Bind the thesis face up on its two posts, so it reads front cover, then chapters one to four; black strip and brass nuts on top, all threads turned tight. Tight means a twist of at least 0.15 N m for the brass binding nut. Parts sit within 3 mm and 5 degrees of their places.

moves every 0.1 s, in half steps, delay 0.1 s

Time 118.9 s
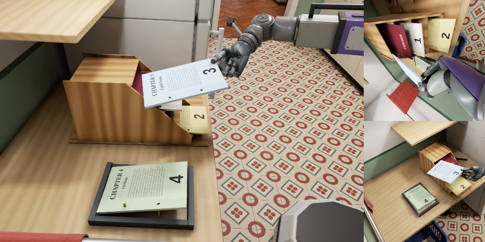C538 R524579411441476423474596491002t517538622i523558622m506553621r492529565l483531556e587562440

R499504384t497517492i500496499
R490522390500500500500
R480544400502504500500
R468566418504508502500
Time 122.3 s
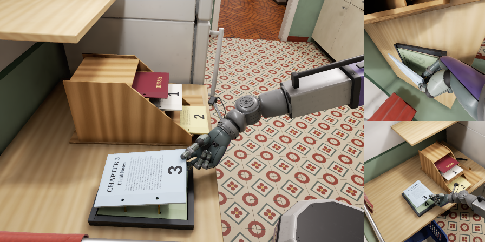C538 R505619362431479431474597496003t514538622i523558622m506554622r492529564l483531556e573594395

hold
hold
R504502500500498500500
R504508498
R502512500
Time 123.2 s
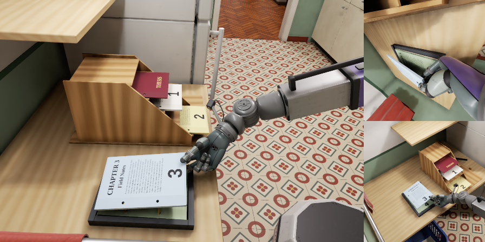C538 R505622362432480430476597496003t514538622i523558622m506554622r492529564l483531556e572596396

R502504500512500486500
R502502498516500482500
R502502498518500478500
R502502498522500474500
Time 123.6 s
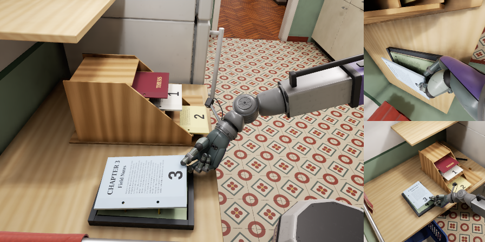C538 R506624362431493428485599504002t513539621i523558622m506555622r492529564l483531556e571592394

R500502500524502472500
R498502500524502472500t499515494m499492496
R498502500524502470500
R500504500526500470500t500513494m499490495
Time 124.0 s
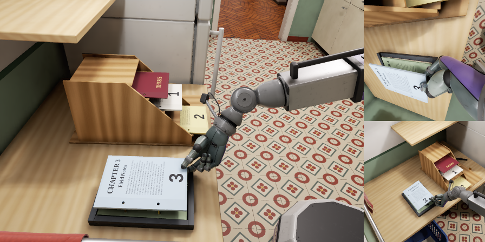C538 R506626361431516429504598519001t512541620i523558622m506557623r492529564l483531556e566584390

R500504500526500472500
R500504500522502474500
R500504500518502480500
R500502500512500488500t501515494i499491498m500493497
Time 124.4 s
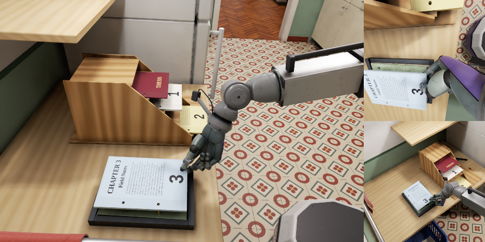C538 R506628362436540434522592534004t512539621i524561623m505555623r492529564l483531556e559577385

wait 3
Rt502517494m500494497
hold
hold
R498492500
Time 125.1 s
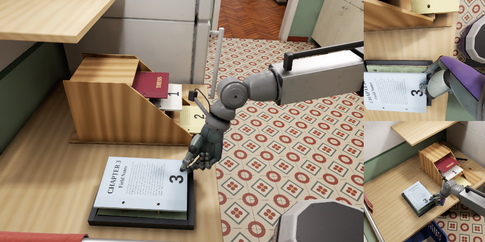C538 R506628362438545436526589537005t512538621i525562623m506554623r492529564l483531556e557576384

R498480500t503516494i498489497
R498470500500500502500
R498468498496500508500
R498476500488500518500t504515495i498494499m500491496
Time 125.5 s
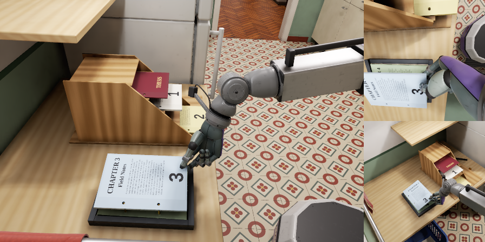C538 R506624362437544435525590537002t512540620i524557622m506556623r492529564l483531556e557573384

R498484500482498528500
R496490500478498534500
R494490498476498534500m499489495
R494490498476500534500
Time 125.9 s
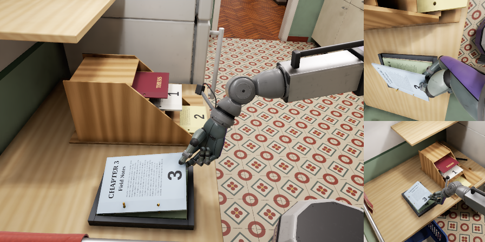C538 R505621361432523431507596525001t513540621i523557622m506556623r492529564l483531556e563576388

R492492496476500534500
R490490496476500536500
R490492494476500534500m500492496
R492494494480500528500t503517493
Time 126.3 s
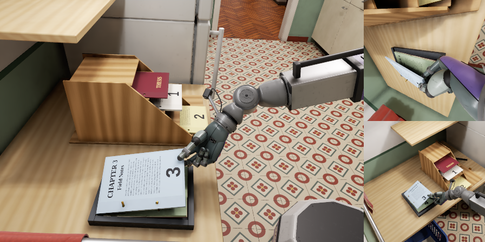C538 R503618361430496429484598510002t514538622i523557622m505554622r492529564l483531556e569585392

R492494496484500522500t503518492i500497499m500495498
hold
hold
hold
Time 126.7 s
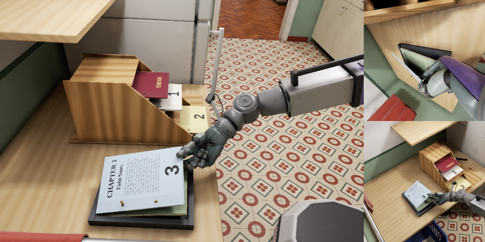C538 R503617361431482430473596502004t515536623i523556622m506553621r492529564l483531556e571592393

R496498496498498502500
Rt500519492m500496499
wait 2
R498492496496500502500
R500488496492500504500
R502492498486502504500
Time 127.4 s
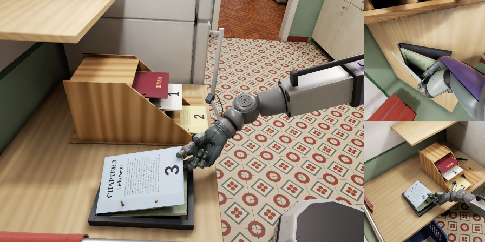C538 R503617361431481430473596501004t515536623i523556622m506554622r492529564l483531556e571592394

R506500500480502506500
R508504502480502506500
R506502502482502506500
R504500500
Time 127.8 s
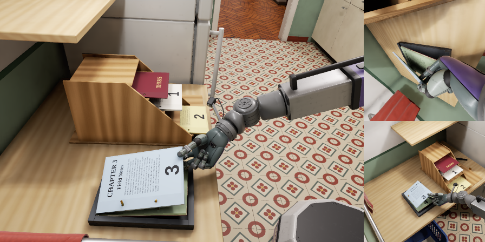C538 R503617361430473433471595492006t515536623i523558622m506556623r492529564l483531556e572595394

hold
Rt500521491i499497499m500493497
hold
hold
R502490500496500504500
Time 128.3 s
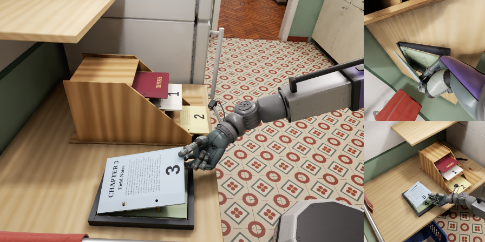C538 R504618361430470435470595488007t515535623i523558622m506556623r492529564l483531556e573597395

R502486500494502504500
R504492500490502508500
R506500500488502512500
R506504502486502512500
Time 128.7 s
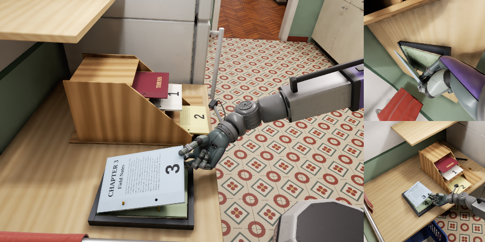C538 R504616361430467436468594486008t515535623i523559622m507557623r492529564l483531556e574597394

R504504502488502510500
hold
R502496502
hold
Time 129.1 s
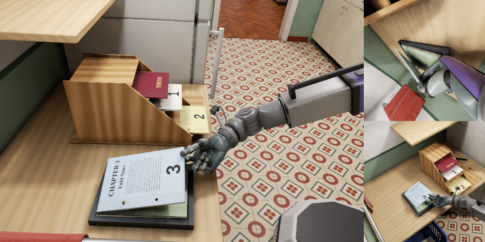C538 R505618361432459440463591481008t515535623i523559622m507558623r492529564l483531556e575602395

hold
hold
R502500500496500506500
R504504498492500510500
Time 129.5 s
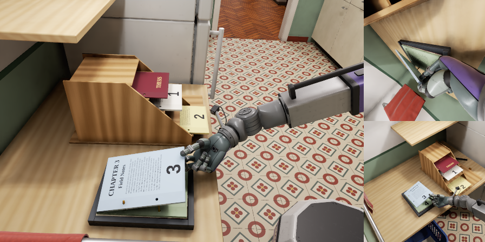C538 R505618361432459440463591480008t514535623i523559622m507558623r492529564l483531556e575602395

R504508498490500512500
R504510500490500512500
R502510502
R500510502
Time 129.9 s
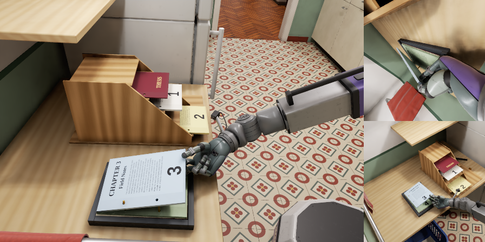C538 R506620361434452442458587476009t514534623i523559622m507558623r492529564l483531556e575607395

R500508502502500500500
R500504502504500496500
R500502502508500492500
R502500502510500488500
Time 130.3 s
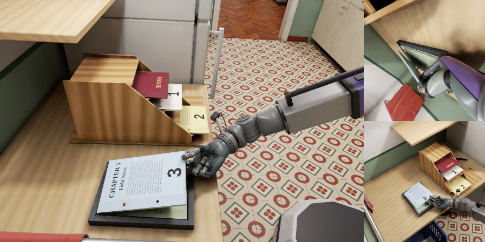C538 R505621361433455441460589478008t514535623i523559622m507558623r492529564l483531556e575608395

R502500502510500488500
R502496500510500488500t500521491i500496499m499490496
R502496500510500488500
R502496500512500486500
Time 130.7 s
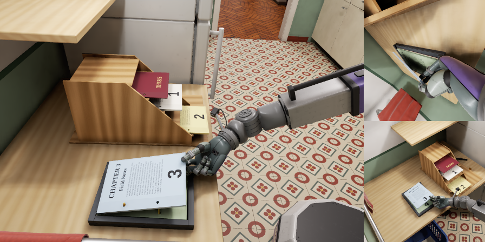C538 R506622362430466437468594485006t514538622i523559622m507557623r492529564l483531556e575603395

R502498500512500486500
R500498500512500486500
R500500500516500482500
R500500500520500478500t501517492i500494498m499490495
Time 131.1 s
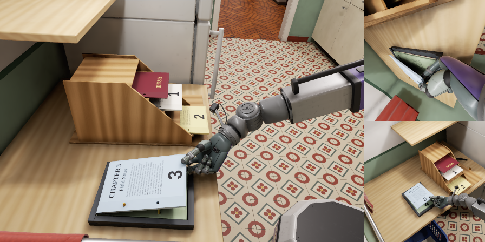C538 R506623361427479435478597493004t514539621i523559622m507557623r492529564l483531556e574598394

R502502500522500474500
R500502500522500472500
R500504502524502472500t501514493m498489495
R500502502524502472500
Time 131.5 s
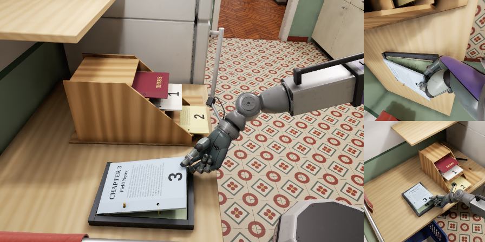C538 R506625361425503433496600508002t514541620i524560622m507557623r492529564l483531556e571589392

R500504502524500472500
R500504502524500472500t501512495m500490495
R500504502524500472500
R500504500524500472500
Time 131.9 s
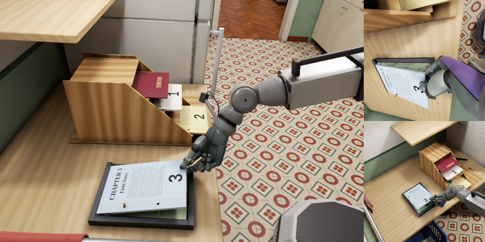C538 R506627362428527436515596524001t514542620i525561622m506556623r492529564l483531556e566581387

R500502500520500476500
R500502502516502482500t501511496i498491498m499490495
hold
hold
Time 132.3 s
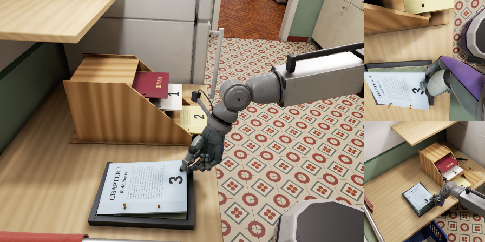C538 R506629362433545441529589535002t513542620i524560622m507557623r492529564l483531556e559576383

hold
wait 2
R500496502502500498500t502506498i499496499m499494497r500500499
Rt501500500i501500500m500501500r500500499l500500499
R500496500t500499500i500501500r499500500l500500499
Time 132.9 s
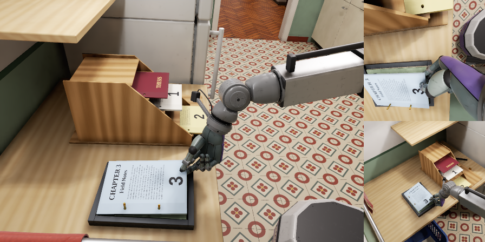C538 R506628362434546441530589536003t513541620i524560622m507557623r492529565l483531556e558576382

R502496500r499500500l500500501
R512496500t500499500i499500500m500501500r500500501l500500501
R524498502t500499500i500501501r501500500
R534500502t500498499i500502500m500502499
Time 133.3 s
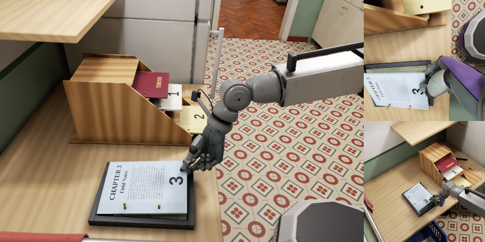C538 R507628362434546441530588536007t513539621i524563623m507559624r492529565l483531556e559575382

R538498500t500498500r500500499
R544492500t500497500i500503500m500503500
R546488504
R550486526t501497501i500501500m500503500r500500503l500501504
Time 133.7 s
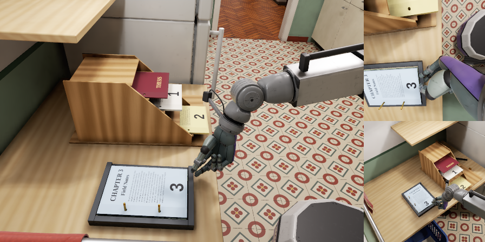C538 R515628362434547441530588536012t513536620i525566623m507561623r492529565l483531556e566575382

R552488550498500500500t502497501i499498500l500500508
R552494580494500500500t502497501r499502509l500501510
R548500598494500500500i499498500l500500505
R546504608494500500500i500499500r499501504
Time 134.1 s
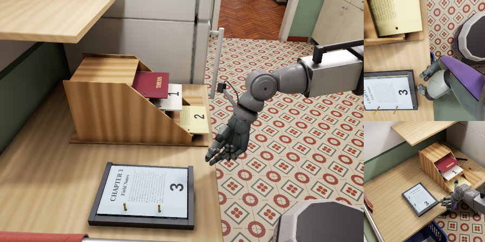C538 R525626373434545440530589534016t515533621i524565623m507564623r492530572l482531564e576573390

R546506610494502500500t500499501r500501503l500501502
R546508610494502500500r500501503l500501504
R542508610494500500500r500501503l500501502
R534508610496500500500l500501502
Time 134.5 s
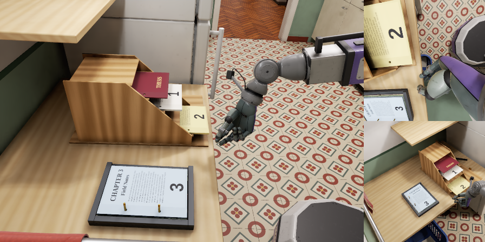C538 R534628395433542439530591530017t515532622i524564623m507564623r491531576l482532567e585575409

R522508606498502500500r500500501l500500502
R508508600498502500500l500500503
R496508596
R486508592
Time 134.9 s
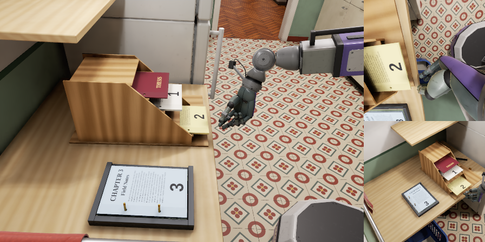C538 R538629416433540438530592527017t515532622i524564623m507564623r491531578l482532570e589577427

R484506586
R486504566
R492502542
R498500520
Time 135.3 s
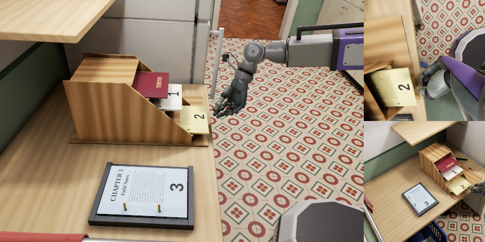C538 R535631431433540438530591527017t515532622i524564623m507564623r491531578l482532570e585578442

hold
R502498502
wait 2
R490502500
R480506500
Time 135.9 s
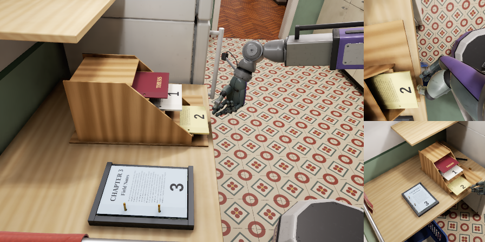C538 R535631433433541438530591527017t515532622i524564623m507564623r491531578l482532570e585579444

R466508500
R460508498
R458504498
R462500500t500503500i500497500m499498500
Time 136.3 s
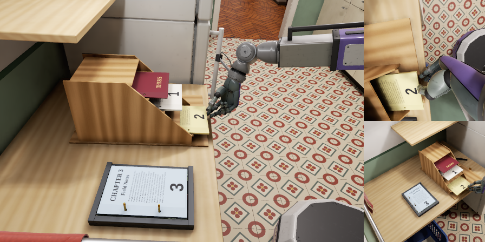C538 R528633433433541438530591527017t515532622i524564623m507564623r491531578l482532570e579580444

R468498500t500506500i500494499m499495500
R476498500i500498500m500495500
R486498500t500505500m500495500
Rt500500499m500495500
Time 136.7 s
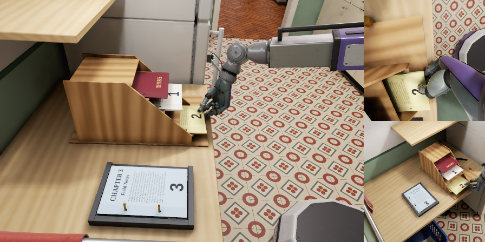C538 R521633432433541438530591527010t515535623i524561623m506560623r491531578l482532570e572581444

Rm500495500
hold
Rt501510497i499496499m500498498r500500498
R504496502t502517494i499492498m499494496r500499496l501499497
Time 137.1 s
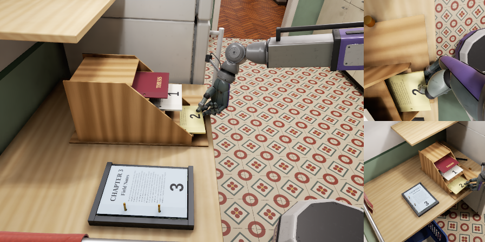C538 R520633432433541438530591527009t514535622i524562623m506556624r491531578l482532570e571581444

R514494502t503521492i498490498m499491495
R528492502t502518493m499490495r500499496l502499496
R544490502r500499496l502500496
R554490502498500504500r500499496l502500496
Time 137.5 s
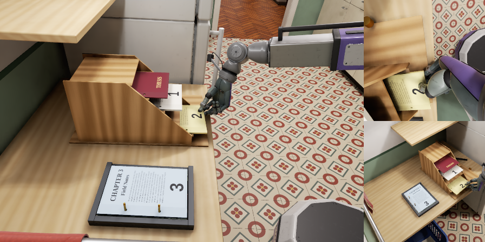C538 R523632433433540438530591527004t515538622i523560622m506556623r492530575l483531567e574580444

R562492502494498512500r500499496l501499496
R564496502490498522500t503518492i500494498r500499496l500499496
R564498504488498528500
R562500504486498534500i500496499r500499496l500500498
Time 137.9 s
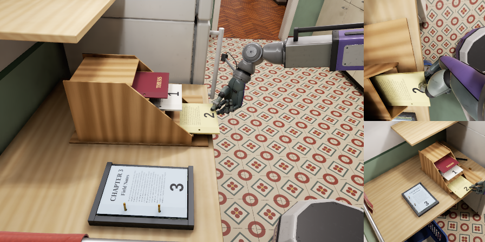C538 R534631433430532436522595524003t514539622i523557622m506556623r492529571l484530561e587581445

R562500504484498536500r500499496l501501498
R564502502482496536500
R564500502480492534500t501517493r500500496l500501498
R566498504480486532500
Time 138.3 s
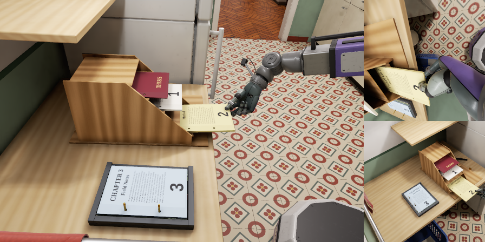C538 R546630433426508433498599513001t516539621i523557622m506554622r492528567l484531558e606590448

R562496506482476526500
R558494504484468520500
R550492504486464514500t500517492m500493497r500501498
R544490502488460508500
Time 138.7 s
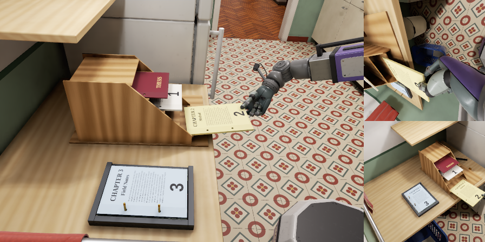C538 R559629433437486424479598499001t516539622i523558622m506554622r492528565l483531556e617598456

R540486492490458506500
R536482478492460504500
R524476444494468502500t498519491m499495498
R510468416496476500500
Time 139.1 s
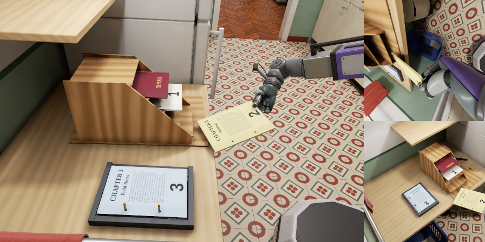C538 R568626431459477412476596486002t517538622i523558622m506553621r492529564l483531556e615600463

R504464396498480500500
R500462390498482500500
R496462390498484498500
R486464392500490498500
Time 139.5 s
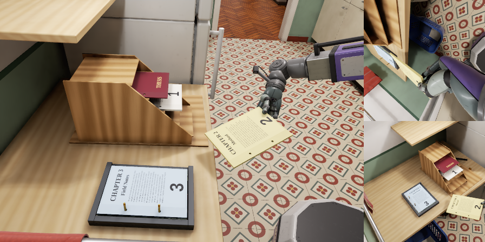C538 R570620412472476407479596481002t516538622i523558622m505553621r492529564l483531556e612595450

R464470398502498500500t497519491m500496498
R438476410502510500500
R414482428502520502500
R404488440502526502500
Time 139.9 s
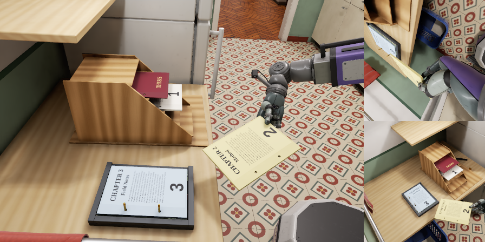C538 R563614392474477406480596482002t516539622i523558622m506553621r492529564l483531556e606589434

R398492448504530502500
R396492448504532500500
R396492450504532500500
R396492448502534502500
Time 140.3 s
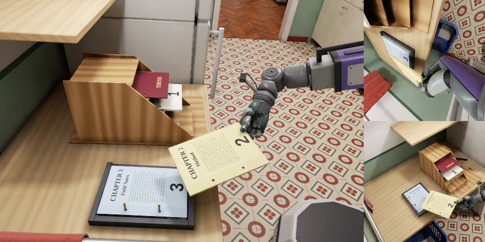C538 R542612380458479412476596489002t515539622i523558622m506554621r492529564l483531556e596587421

R396492448502534502500t497519491m500496499
R398492448504532502500
R408496454504528502500
R418502456502524502500
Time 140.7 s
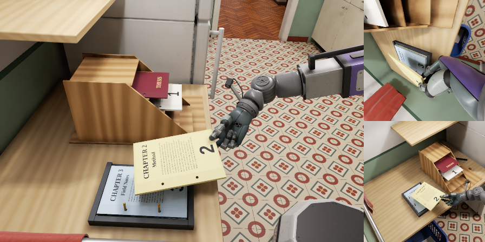C538 R521611370440481422474596496002t515539622i523558622m506554622r492529564l483531556e584586406

R434516462500516502500
R450526466
R466528474500504500500
R478522482
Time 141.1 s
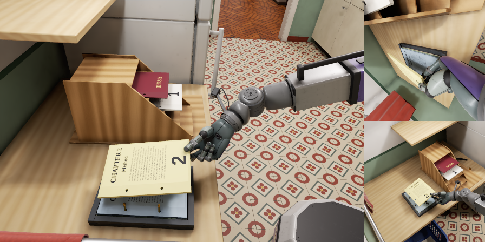C538 R506615363433481429472596500002t515539622i523558622m506554622r492529564l483531556e574590396

R490512490
R496504498
hold
hold
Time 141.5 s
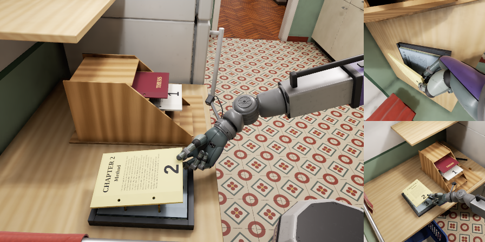C538 R503618360432481429473596501002t515539622i523558622m506554622r492529564l483531556e571593393

hold
R508496502
R512498502496502500500t497519491m500497499
R516498502494502498500
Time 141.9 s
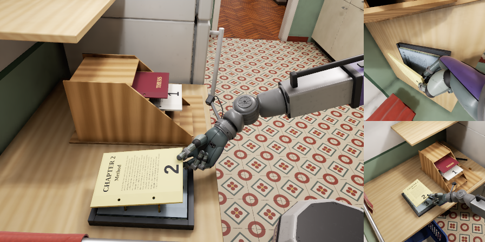C538 R504618360432481430473596501002t515539622i523558622m506554622r492529564l483531556e571593394

R516498500
R510498500498502500500
hold
hold
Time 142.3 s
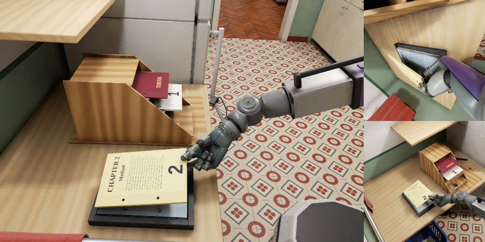C538 R506619360430481431474597499003t514539622i523558622m506555622r492529564l483531556e574593393

R502496502
hold
hold
hold
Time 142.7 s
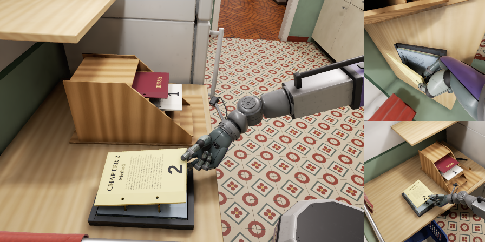C538 R506619360430481431474597499003t514539622i523558622m506555622r492529564l483531556e574593393

R502502500496498498500
R504506500494496496500
R502510500
R502512502
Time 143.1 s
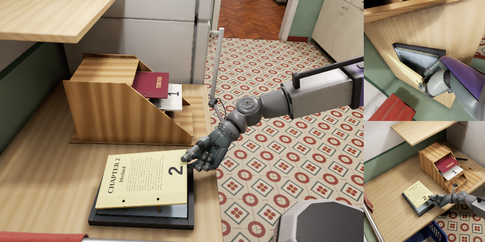C538 R506620360431480431476597496003t514539622i523558622m506555622r492529564l483531556e573594394

R500512502500500500500
R500510504502500498500
R502506502506500494500
R504504500508500490500
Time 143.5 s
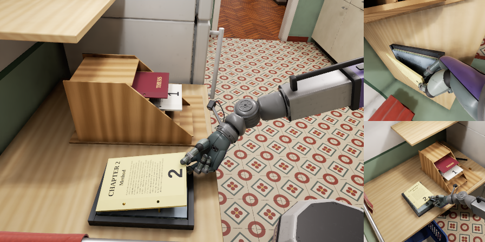C538 R505623360431482430478597497003t514539622i523558622m506555622r492529564l483531556e573596394

R504502500510500488500
R502500500512500486500
R502500500516500482500
R502502500520502478500
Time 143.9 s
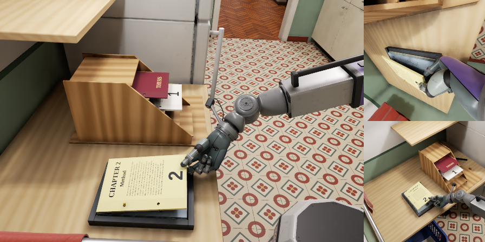C538 R506624360430494429487599504002t513540622i523558622m506556623r492529564l483531556e571592393

R502502502522502474500m500494497
R502504500522500474500
R502504500522500474500
R502504502522502474500
